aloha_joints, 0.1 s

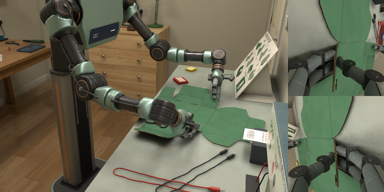R joints 34 12 59 63 -87 89, 627 -165 36, 17 78 -61, 0 -61 -79, 0, tips 0 -8 144, 12 6 146, -12 6 146. L joints 33 11 60 62 -87 90, 627 157 34, 17 -77 -61, 1 -62 79, 0, tips 0 7 143, 12 -7 145, -12 -7 145. Torso joints 732. Base. Camera 925 -1102 601, -43 81 -41, 88 47 0
[0.584, 0.200, 1.049, 1.076, -1.515, 1.569, 0.00, 0.000, 0.007, 0.143, 0.012, -0.007, 0.145, -0.012, -0.007, 0.145, 0.595, 0.216, 1.029, 1.094, -1.525, 1.552, 0.00, 0.000, -0.008, 0.144, 0.012, 0.006, 0.146, -0.012, 0.006, 0.146, 0.732, 0.000, 0.000, 0.000]

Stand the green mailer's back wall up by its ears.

[0.541, 0.215, 1.105, 1.130, -1.489, 1.486, 0.00, 0.000, -0.012, 0.132, 0.012, 0.008, 0.137, -0.012, 0.008, 0.137, 0.547, 0.233, 1.090, 1.154, -1.495, 1.477, 0.00, 0.000, 0.016, 0.130, 0.012, -0.013, 0.136, -0.012, -0.012, 0.136, 0.732, 0.000, 0.000, 0.000]
